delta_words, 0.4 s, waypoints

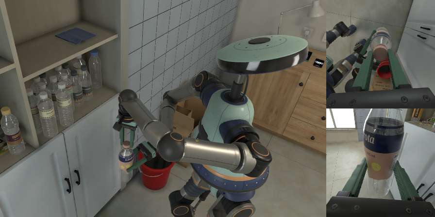R -79 990 861, -77 22 -59, -61 0 79, 53. L -74 862 866, 0 100 -1, -96 0 28, 30. Camera 988, 5 61 79, 100 -9 0

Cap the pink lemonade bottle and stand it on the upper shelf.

R down 1 away 1 tipaway 0 close 9 L down 1 away 1 cw 52 close 30
